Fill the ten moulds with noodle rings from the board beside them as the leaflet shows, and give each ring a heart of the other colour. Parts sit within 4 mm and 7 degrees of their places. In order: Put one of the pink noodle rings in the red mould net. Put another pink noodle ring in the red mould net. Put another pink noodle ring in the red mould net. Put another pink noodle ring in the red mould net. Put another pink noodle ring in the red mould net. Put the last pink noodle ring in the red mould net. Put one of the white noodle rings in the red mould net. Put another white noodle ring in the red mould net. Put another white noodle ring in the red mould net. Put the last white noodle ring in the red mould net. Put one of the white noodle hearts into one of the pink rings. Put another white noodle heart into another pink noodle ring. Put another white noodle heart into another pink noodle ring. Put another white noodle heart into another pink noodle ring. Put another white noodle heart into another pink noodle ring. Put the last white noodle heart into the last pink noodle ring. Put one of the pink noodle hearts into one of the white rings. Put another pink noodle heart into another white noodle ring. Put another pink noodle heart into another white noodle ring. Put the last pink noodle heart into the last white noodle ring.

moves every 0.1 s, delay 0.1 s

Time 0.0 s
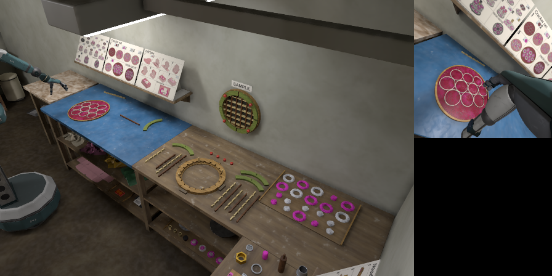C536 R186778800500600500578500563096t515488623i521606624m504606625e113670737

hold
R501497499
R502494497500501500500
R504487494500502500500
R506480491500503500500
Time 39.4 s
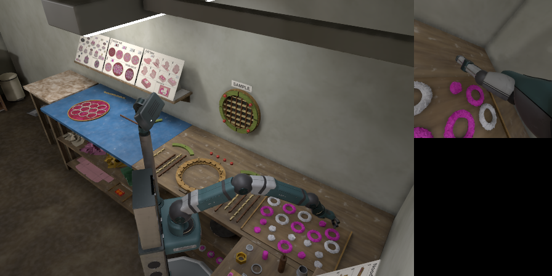C536 R645822501500600500600500503036t607553571i521604625m504604625e533740494

Rt499497503
Rt492480520m501500500
Rt473461539i502501500m501501500
Rt444449545i502502499m502502500
Rt422453533
Rt438469516
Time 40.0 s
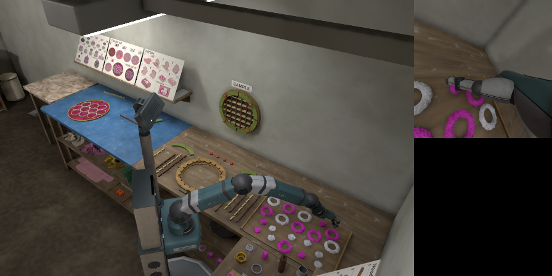C536 R645822501500600500600500503081t571509615i523604625m505605625e533740494

Ri501501500m501501500
hold
Rt491499500
Rt493506501i500495501m500497500
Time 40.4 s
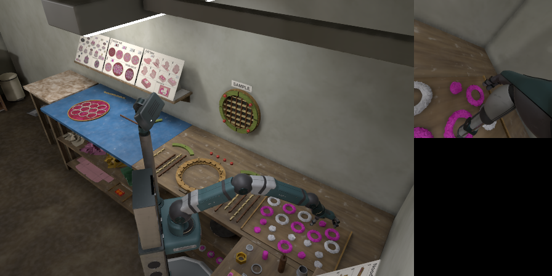C536 R645822501500600500600500503096t522487623i524606624m506606626e533740494

R504501499t494511501i500490501m500490500
R509503499t498508502i500496501m500495500
R517507498t499502501m500499500
R525509498t500501500i500498500m500497500
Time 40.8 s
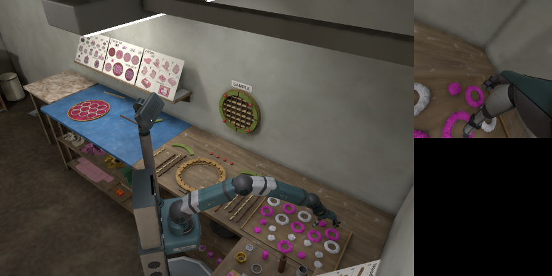C536 R649823500500600500600500502089t515496625i524600626m506600626e536746494

R529511497
R527512497
R519510498500501499500t500501500
R511507499t500514502i500493501m500493500
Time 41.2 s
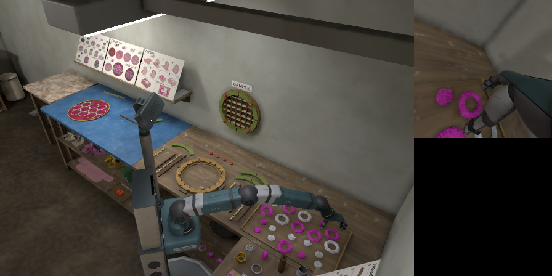C536 R659828500499600500600501502085t515496624i524596626m506596625e544766494

R506504499t500505501i500499500m500498500
Rt500510501i500496501m500496500
Rt500494499i500504500m500503500
Rm500503500
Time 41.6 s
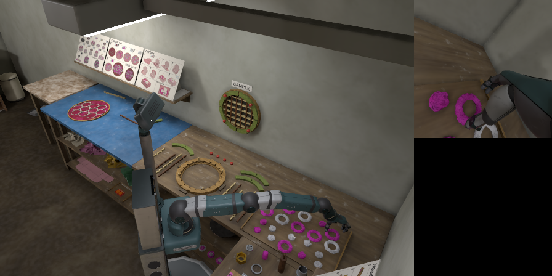C536 R662829499500600500600500502073t515505626i524593626m506593626e545770494

R500500500500500500500i500503499
R500505501
R499511501
R499516500
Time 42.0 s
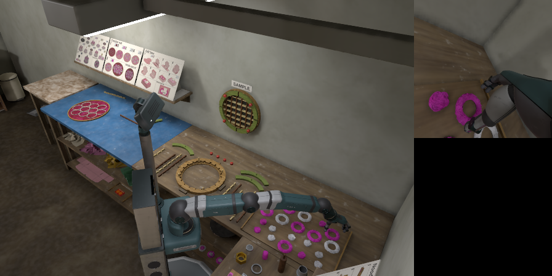C536 R662831499500600500600500502082t515499625i524596626m506596626e545771494

R499518500
R499516500
R499513500
R500508500
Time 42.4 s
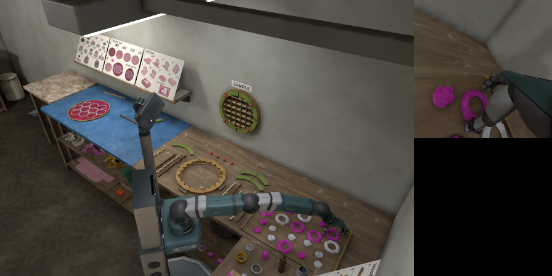C536 R661838499500600500600500502083t515498625i524596625m506596626e545772494

R500504500
R500504500
hold
Rm500502500
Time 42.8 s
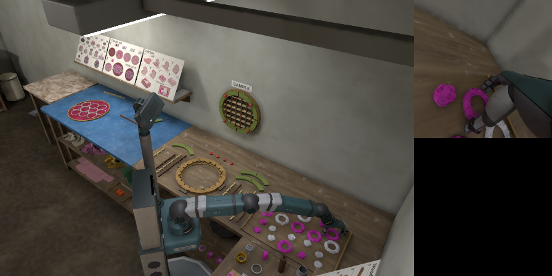C536 R661838499501600500600499502082t515498625i524596625m506594625e545773494

R499504500t500500499
hold
Rt500502500i500496500m500497501
R500503500t500506500i500495500m500495501
R499501500i500495500m500494501
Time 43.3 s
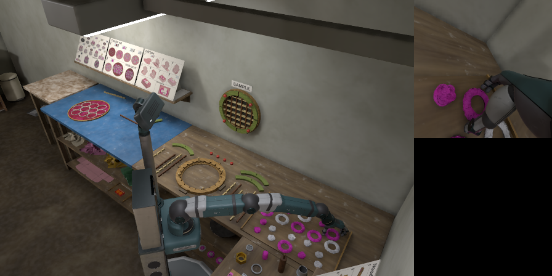C536 R662838499501600500600499502077t515501624i524592625m507594625e545773494

Rt500505500i500495500
R499501500t500505500i500495500m500495500
R499497501t500505500i500495500m500495500
R499490501t500501500i500501500m500495500
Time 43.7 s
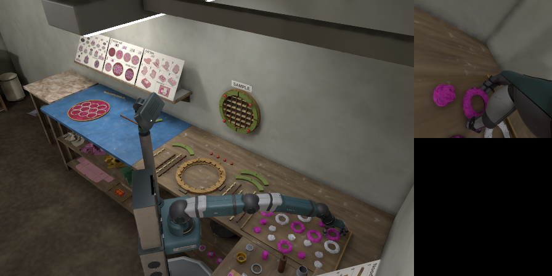C536 R661838499500600500600500502071t515504624i524589625m507590625e545772494

R495480505500499500500t500502500i500499500m499500500
R488473510t500507500i500497500m500499499
R476473519500497500500t500512500i500494500m500497499
R466478527500496501500t500512500m500495499
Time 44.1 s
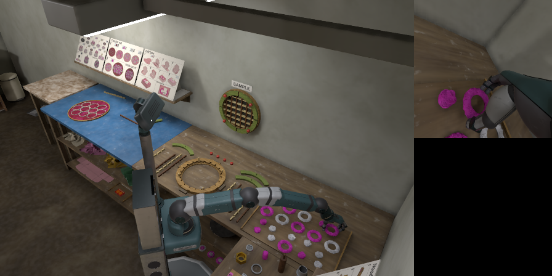C536 R654827505501600500600499505069t515506624i524588625m506589625e541756495

R459485533500495501500t500512500i499493500m500494500
R457491535500494501500t501512500m500494500
R456495536500494501500i499493500m500494500
R457497536500494501500
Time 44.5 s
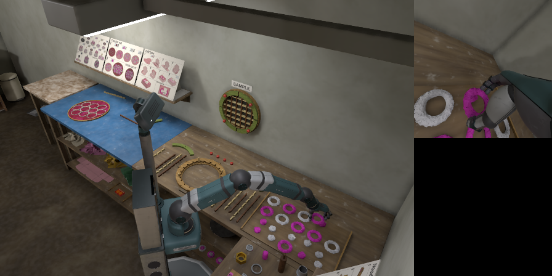C536 R637824518501600500599499512067t515506624i524588625m506588625e529735501

R457498537500493501500
R457498537500493501500
R457498537500493501500
R456499537500492501500
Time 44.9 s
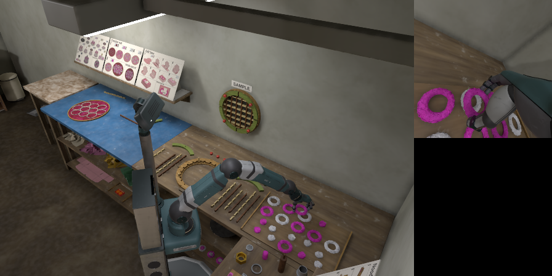C536 R618823533501600500597499523066t515507624i524587625m506588625e518723505

R456499538500492501500
R457498538500492501500
R457498538500491501500
R457498538500491501500
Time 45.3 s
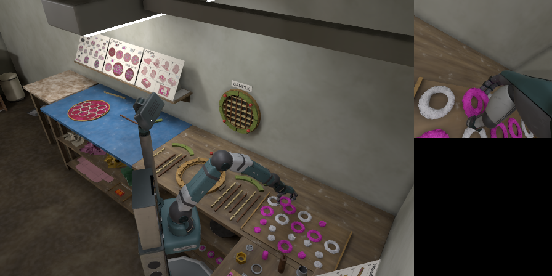C536 R599822548500600500594500535066t515507624i524587625m506588625e508716510

R457498538500490501500
R456499537500490500500
R456499537500490500500
R456498538500490501500
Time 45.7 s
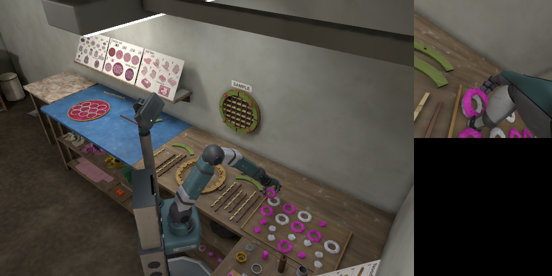C536 R580822562501600500587499549066t515507624i524587625m506588625e498711513

R456498539500489501500
R456498539500489501500
R455499538500488501500
R455498538500488500500
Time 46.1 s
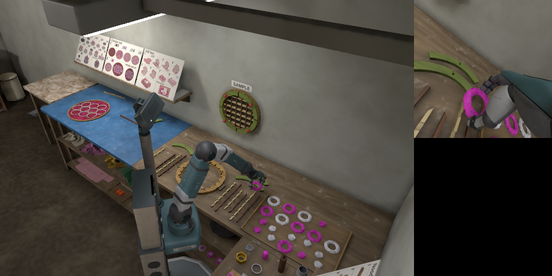C536 R561821577500600499578500563066t515507624i524587625m506588625e490709516

R455498539501488500500
R455498539501488501500
R455498539500488501500
R455499539500488501500
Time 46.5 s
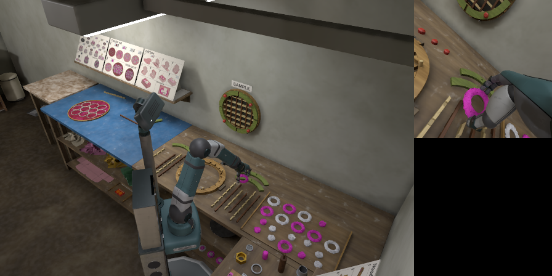C536 R542820592500600500565500576066t515507624i524587625m506588625e484707519

R455498539501488500500
R455498538501488500500
R455498537500488500500
R456499537500488501500
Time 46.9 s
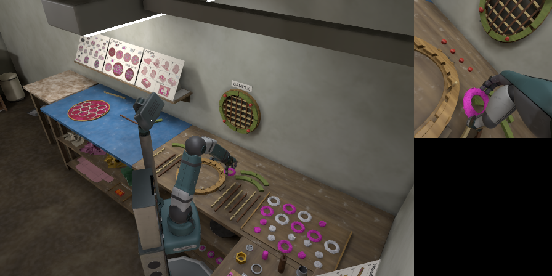C536 R524819607501600500550500587066t515507624i524587625m506588625e479708524

R462499532500490501500
R469498526501492501500
R477499519501495500500
R484499513501496500500
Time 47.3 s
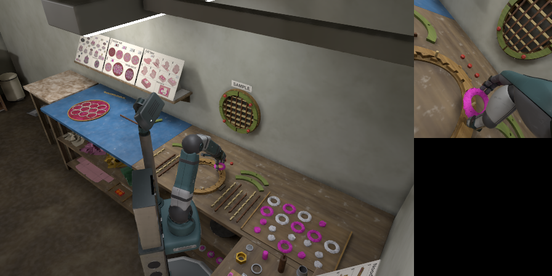C536 R511819618500600500539500592066t515507624i524587625m506588625e476709528

R490500508
hold
hold
hold
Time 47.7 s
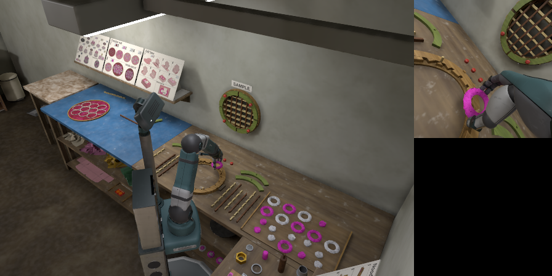C536 R508819620500600500538500593066t515507624i524587625m506588625e475709529

R500499499
B498500497
R501500500 B495500488
R500500500 B490500477
B485500466
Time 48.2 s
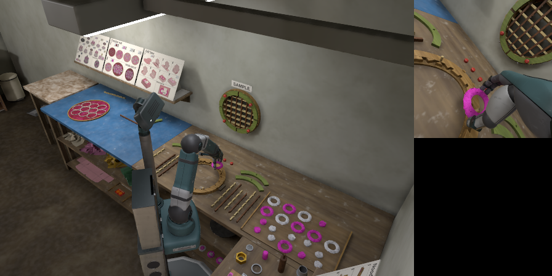C536 R510819618500600500540500592066t515507624i524587625m506588625e475709528

R500499499 B481501457
B477501448
R501500499 B473501441
B470502434
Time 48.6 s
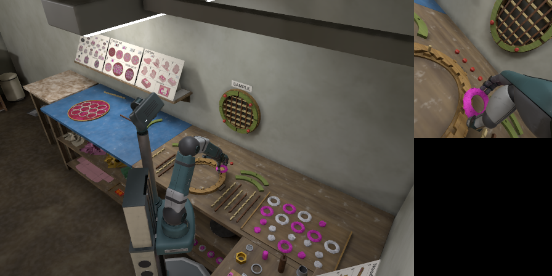C536 R518819607500600500552500586066t515507624i524587625m506588625e470709521

B468502428
B467502425
B465503422
B464503420
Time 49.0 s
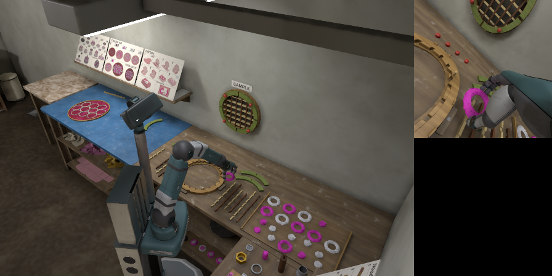C536 R528819586500600500569500572066t515507624i524587625m506588625e463709513

R501500499 B464503421
B465503423
B466503425
R500499500 B468502429
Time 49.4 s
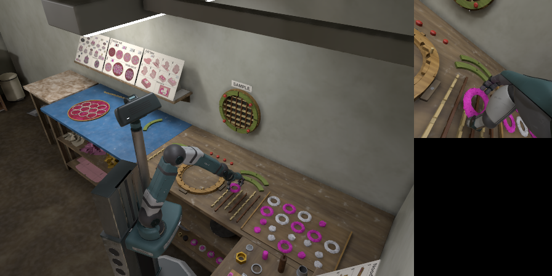C536 R534819562501600500585500553066t515507624i524587625m506588625e453709507

B470502434
R500500500 B473502440
R500500500 B476502448
R500500500500500501500 B480501457
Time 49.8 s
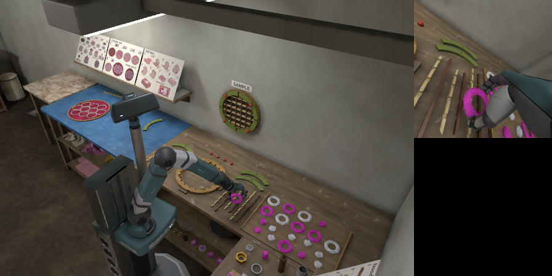C536 R534819540501600500594500534066t515507624i524587625m506588625e444709504

B484501466
R500500500 B489501475
R500500500 B494501485
R500500501 B497501494
